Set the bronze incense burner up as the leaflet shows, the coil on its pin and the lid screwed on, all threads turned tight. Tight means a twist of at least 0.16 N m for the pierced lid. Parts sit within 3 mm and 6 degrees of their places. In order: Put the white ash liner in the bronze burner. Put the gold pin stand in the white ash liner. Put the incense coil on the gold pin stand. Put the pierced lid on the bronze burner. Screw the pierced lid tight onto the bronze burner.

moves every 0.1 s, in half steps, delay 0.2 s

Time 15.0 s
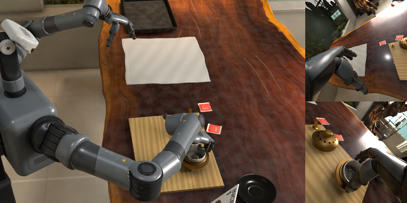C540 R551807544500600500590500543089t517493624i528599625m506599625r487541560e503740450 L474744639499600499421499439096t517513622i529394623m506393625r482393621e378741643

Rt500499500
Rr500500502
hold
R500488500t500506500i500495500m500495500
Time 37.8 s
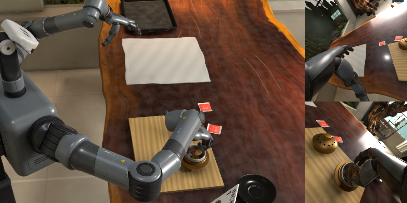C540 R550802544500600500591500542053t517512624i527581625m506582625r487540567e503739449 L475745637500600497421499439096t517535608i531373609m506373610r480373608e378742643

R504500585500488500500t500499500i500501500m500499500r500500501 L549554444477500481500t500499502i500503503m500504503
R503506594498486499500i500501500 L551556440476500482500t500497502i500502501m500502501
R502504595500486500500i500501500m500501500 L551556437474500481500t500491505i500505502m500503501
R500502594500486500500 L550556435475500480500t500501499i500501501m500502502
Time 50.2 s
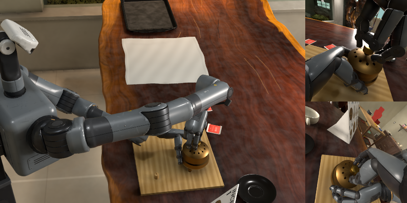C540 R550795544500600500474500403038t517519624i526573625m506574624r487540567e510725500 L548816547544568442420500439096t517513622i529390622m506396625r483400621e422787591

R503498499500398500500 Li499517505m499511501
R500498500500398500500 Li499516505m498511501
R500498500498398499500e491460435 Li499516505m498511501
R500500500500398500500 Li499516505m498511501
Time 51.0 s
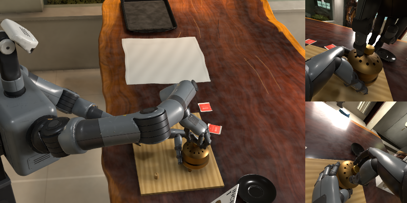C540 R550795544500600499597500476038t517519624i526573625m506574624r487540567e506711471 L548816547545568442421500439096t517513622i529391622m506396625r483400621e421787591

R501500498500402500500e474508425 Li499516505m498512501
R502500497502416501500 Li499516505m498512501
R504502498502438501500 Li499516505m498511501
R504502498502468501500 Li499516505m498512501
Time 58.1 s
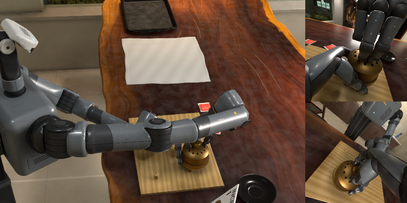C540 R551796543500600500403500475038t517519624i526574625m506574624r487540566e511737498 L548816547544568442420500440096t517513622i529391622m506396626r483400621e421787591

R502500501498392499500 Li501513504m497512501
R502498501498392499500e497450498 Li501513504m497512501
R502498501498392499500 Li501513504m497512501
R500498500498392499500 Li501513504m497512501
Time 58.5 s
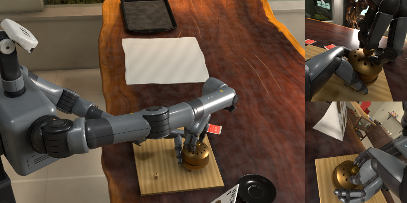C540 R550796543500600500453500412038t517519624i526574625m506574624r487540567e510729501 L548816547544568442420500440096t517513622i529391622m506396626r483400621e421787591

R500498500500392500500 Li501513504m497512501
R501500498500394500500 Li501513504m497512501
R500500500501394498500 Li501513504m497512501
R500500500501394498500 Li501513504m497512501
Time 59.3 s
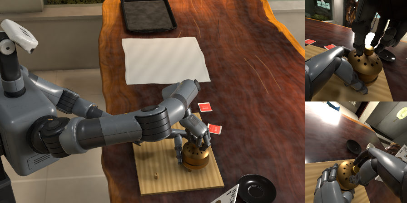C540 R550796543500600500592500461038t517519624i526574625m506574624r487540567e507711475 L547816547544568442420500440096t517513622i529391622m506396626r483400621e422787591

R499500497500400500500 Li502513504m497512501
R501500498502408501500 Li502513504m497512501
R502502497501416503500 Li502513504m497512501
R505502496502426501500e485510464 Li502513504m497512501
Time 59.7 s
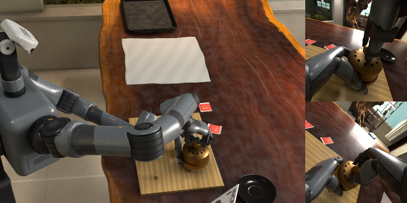C540 R549796543500600499593500536038t517519624i526574625m506574624r487540567e502712457 L547816547544568442420500439096t517513622i529391622m506396626r483400621e422787591

R506500499502440501500 Li502512504m497512501
R506498499502468501500 Li502512504m497512501
Li502513504m497513501
R503502499502500501500 Li502513504m497513501
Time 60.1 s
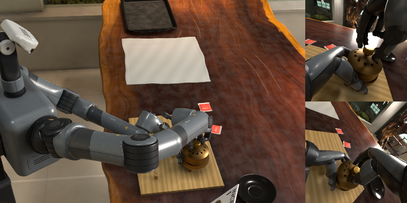C540 R550796543500600499569500572038t517519624i526574625m506574624r487540567e500715451 L547816547544568442420500439096t517513622i529390622m506396626r483400621e422787591

R503502499 Li502513504m497512501
Li502512504m497512501
Rt500503500i500497500m500498500 Li502512504m497513501
Rt500505500i499494500m500495500 Li502513504m497513501
Rt500505500 Li502513504m497513501
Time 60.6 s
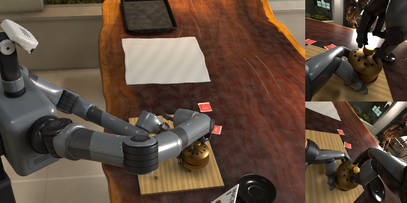C540 R550796543500600500569500572038t517520624i526574625m506574624r487540567e500715451 L547816547544568442420500439096t517513622i529391622m506396626r483400621e421787591

Rt500505500i499494500m500495500 Li502513504m497512501
Rt500504500i499494500m500495500 Li502512504m497512501
Rt500504500i499494500m500495500 Li502512504m497513501
Rt500499500i500499499m500495500 Li502512504m497513501
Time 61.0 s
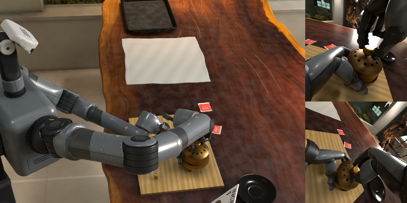C540 R550796543500600500569500572025t517525624i525567625m506568624r487540567e500715451 L547816547545568442420500439096t517513622i529391622m506396626r483400621e421787591

Rt500504499i500495499m500498499 Li502513504m497513501
Rt501515496i499491497m500494497r500500498 Li502513504m497512501
Rt502521494i499488497m500492497r500500497 Li502512504m497512501
R501500498t502519494 Li502512504m497512501
Rm500492497r500500497 Li502512504m497513501
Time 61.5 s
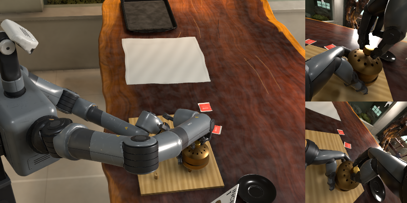C540 R550796543500600500569500572021t517528623i525565625m506565624r487540565e500715451 L547816547545568442420500439096t517513622i529391622m506396626r483400621e421787591

R502500497500504500500r500500497 Li502513504m497513501
R501500498500526500500r500500497 Li502513504m497512501
R501502498500552500500t502520494i499487496m500491496r500500497 Li502512504m497512501
R501500498500572500500t504522493i499486496m500489496 Li502512504m497512501
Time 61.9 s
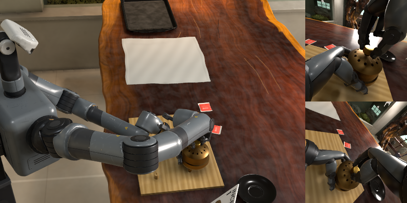C540 R550796543500600500572500570020t516528623i525565625m506565624r487540562e500715451 L547816547545568442420500439096t517513622i529391622m506396626r483400621e421787591

R503500499500582500500t504525492i499485495m500488495r500501497 Li502512504m497513501
R503500499500592500500t505526491i499484495m500487495 Li502513504m497512501
R500500500499600502500i499485495e526488582 Li502513504m497512501
R500502500499604502500t505522493i499487496m500489496r500501499 Li502512504m497512501
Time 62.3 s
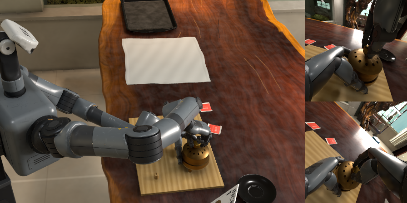C540 R550796543500600500599500512020t515528623i525564625m506565624r487541558e503712461 L548816547545568442420500439096t517513622i529391622m506396626r483400621e422787591

R500502500500604500500t504519494i499488496m500491496r500501499 Lt502475505i502512504m497512501
R500502500500604500500t504522493i499487496m500490496r500501499 Li502512504m497512501
R500502500499604502500t504525491i499485495m500488495 Li502513504m497512501
R498502499499604502500t505526491e508526578 Li502512504m497512501
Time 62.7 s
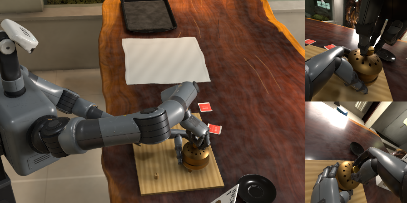C540 R551796543500600500578500437020t516528623i525564625m506565624r486542557e508713481 L548816547545568442420500439096t517513622i529390622m506396626r483400621e422787590

R498504499500604500500 Li502512504m497512501
R498504499502604501500 Li502512504m497512501
R498504499501604503500 Li502512504m497512501
R498504499501602503500 Li502512504m497512501
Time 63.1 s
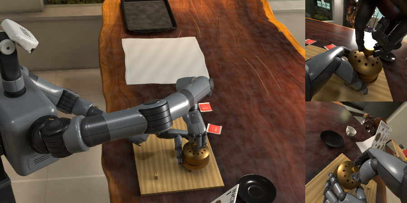C540 R551796543501600500518500402020t516528623i525564625m506565624r486543556e509718493 L548816547545568442420500439096t517513622i529390622m506396626r483400621e421787591

R498504499502602501500 Li502512504m497512501
R498504499502604501500 Li502512504m497512501
R498504499502604501500 Li502512504m497512501
R500504500502592501500 Li502512504m497512501
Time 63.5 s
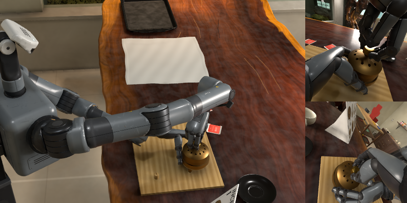C540 R551796543500600500435500424020t516528623i525564625m506564624r486543556e510731502 L548816547544568442420500439096t516513622i529390622m506396626r483400621e421787591

R500504500502574501500 Li503512504m497512501
R500504500500546500500 Li503512504m497512501
R500502500500520500500 Li503512504m497512501
Li503512504m497512501
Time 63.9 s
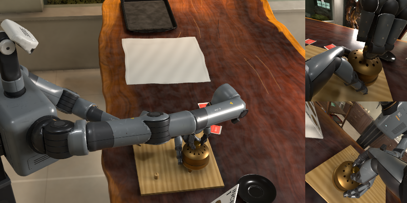C540 R551796543500600499405500470020t516528623i525564625m506564624r486543556e510737500 L548816547544568442420500439096t516513622i529390622m506396626r483400621e421787591

R500504500503500499500 Li503512504m497512501
Li503512504m497512501
Li503512504m497512501
R501504503500508500500 Li503512504m497512501
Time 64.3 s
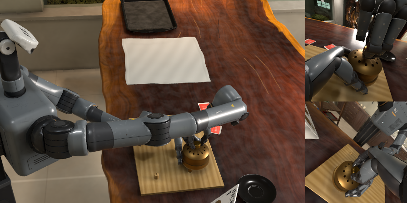C540 R551796543500600500404500472020t516528623i525564625m506564624r486543556e511737499 L548816547544568442420500439096t516513622i529390622m506396626r483400621e421787591

R502504504500520500500 Li503512504m497512501
R503504502503534499500 Li503512504m497512501
R503504502503546499500 Li503512504m497512501
R503504502501552498500t506527490 Li503512504m497512501
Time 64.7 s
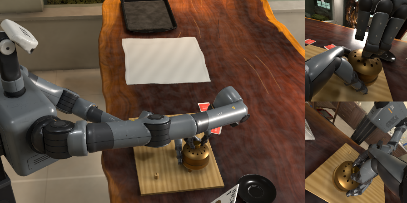C540 R551796543500600499401499487020t516528623i525564625m506564624r486543556e511738497 L547816547544568442420500439096t517513622i529390622m506396626r483400621e422787591

R503504502501556498500 Li503512504m497513501
R503502502503554499500 Li503513504m497513501
R505502503503548499500e503490450 Li503513504m497512501
R505502503501540498500 Li503512504m497513501
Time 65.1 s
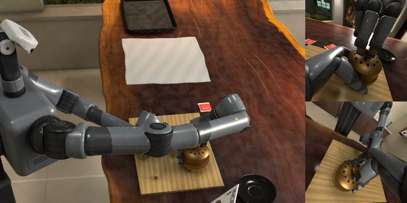C540 R551796543500600499404500526019t514528623i525564625m506565624r486543556e512738486 L547816547544568442420500439096t517513622i529390622m506396626r483400621e422787591

R505502503501534498500t509526491 Lt503475505i503512504m497513501
R505502503503528499500 Li503512504m497513501
R505502503503524499500 Li503513504m497513501
R505502503502516497500 Li503513504m497513501
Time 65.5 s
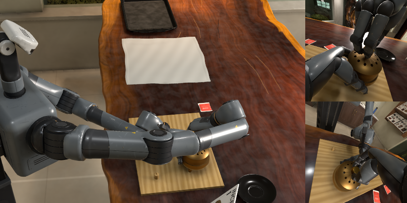C540 R551796543499600499413499550019t513528623i525564625m506565624r486543556e512736478 L547816547544568442420500440096t517512622i529390622m506396626r483400621e422787591

R505502503502508497500t511526491 Li503513504m497513501
Li503512504m497513501
Li503512504m497513501
Li503512504m497513501
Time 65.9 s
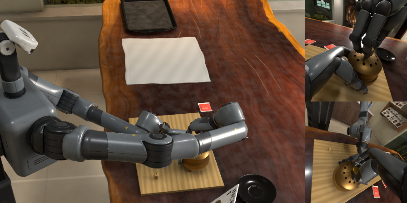C540 R551796543499600500417499555019t514528623i525564625m506565624r486543556e511736476 L548816547544568442420500440096t517512622i529390622m506396626r483400621e422787591

R506502501501506498500 Li503513504m497513501
R506502501501510498500t511527490i499485495 Li503513504m497513501
R503502502501514498500 Li503513504m497513501
R504502500501514498500 Li503512504m497513501
R506502501501510498500 Li503512504m497513501
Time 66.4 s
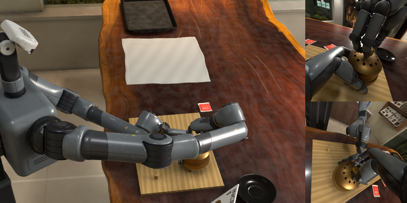C540 R551796543499600500418499558019t514528623i525564625m506564624r486543556e511736475 L547816547544568442420500440096t517512622i529391622m506396626r483400621e422787591

Rt513527490 Li503512504m497513501
Li503513504m497513501
R504502500 Li503513504m497513501
Li503513504m497513501
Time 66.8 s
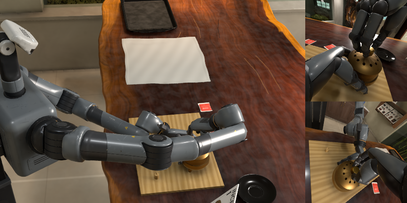C540 R551796543499600500422499562019t514528623i525564625m506564624r486543556e511736474 L547816547544568442420500440096t517512622i529391622m506396626r483400621e422787591

Rt512526491m500490496 Lt503477504i502512504m498512501
R504502500501500498500t507513497i499493498m500495498 Lt501489503i501505502m499506501
R504502500501492498500t500499500i500501500m500500501 L503502499t500501500i500501500m500499500
R504502500499486497500m500501500 Li500499499r500499500
R504504500499484497500t500498500i500501500m500502500 L500500500t500501499i500499499m500498499r500498500
R503502499501486498500t500498500i500501500 L500500500t500500499i500498498m500498498r500497500
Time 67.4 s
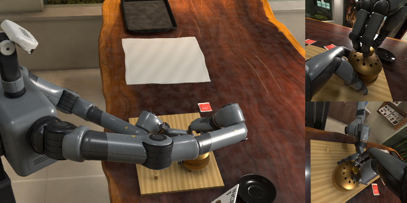C540 R551796543499600500418499557023t514526623i525566625m506565625r486543556e511736476 L548816547544568442420500439096t516516621i530390621m506394626r483400621e422787591

R503502499501490498500t500497500i500502500m500503500 Lt501501499i500497498m500497498r500496500
R503502499500494500500t501492500i501509499m500509500r500499504 L502500501t501507496i501492495m500490494r499488495
R500502500500496500500t502490500i501513499m500512500r500499505 Lt501511495m500489494r498484492
R500486500i501510499m500508500r500499505 L494490510t501511494m500491494
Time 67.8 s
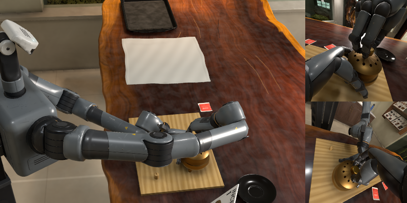C540 R551796543500600500414500550030t514523623i526570625m506569624r487542557e512737478 L547816547544568442420500439096t516520618i530386619m506390623r482394620e422787591

R500462500t502496500i500503500m500504500r500499505 L482474522t500506498
R497438501r500499505 L471458536t500501500m500498498
R497422501 L464446546t500498501
R500426500r500500502 L466450543t500501499e475490551
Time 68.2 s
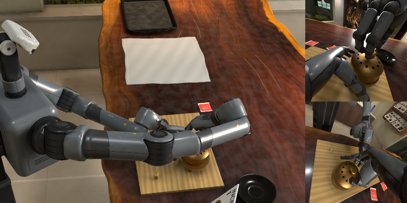C540 R551789543500600500413500549046t517515623i526579625m506578624r487541564e511734477 L544811552545568442421500439096t517526616i531381616m506381617r481381613e419788596

R500446500r500500501 L475462532t500499500e483482546
R500470500 L487478518e492484532
L496492507
hold
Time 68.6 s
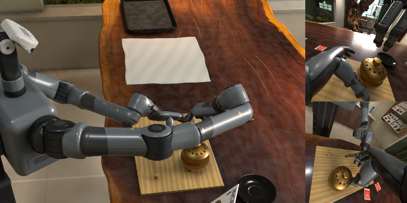C540 R551776543500600500413500549047t517515623i526578625m506578624r487540566e511728477 L538803559545568442421500439096t517525616i531381616m506380617r481381613e414785606

R500500500
hold
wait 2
R497500501
hold
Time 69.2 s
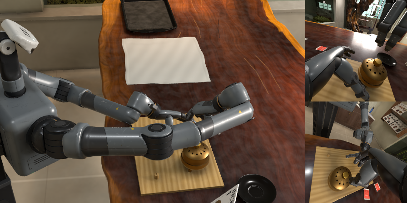C540 R551776543500600500413500549046t517515623i526578625m506578624r487540566e511728478 L538802559544568442421500439096t517525616i531381616m506380617r481381613e414785606

R500498500
hold
hold
hold
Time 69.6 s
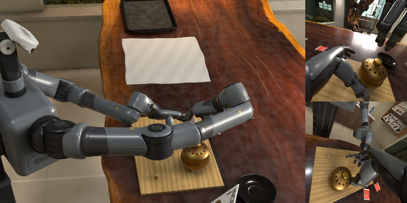C540 R551776543500600500413500549046t517515623i526578625m506578624r487540566e511728478 L539802559544568442421500439096t517525616i531381616m506380617r481381613e414785606

hold
hold
hold
hold
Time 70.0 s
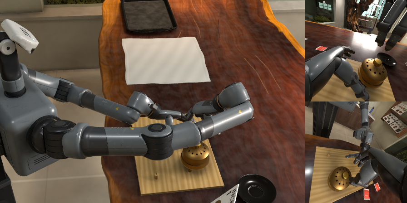C540 R551776543500600500413500549046t517515623i526578625m506578624r487540566e511728478 L539802559544568442421500439096t517525616i531381616m506380617r481381613e414785606

hold
hold
hold
hold
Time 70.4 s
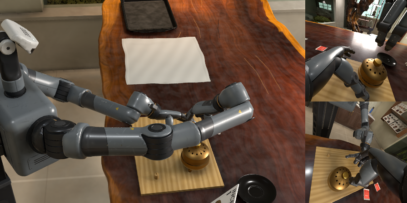C540 R551776543500600500413500549046t517515623i526578625m506578624r487540566e511728478 L539802559544568442421500439096t517525616i531381616m506380617r481381613e414785606

done
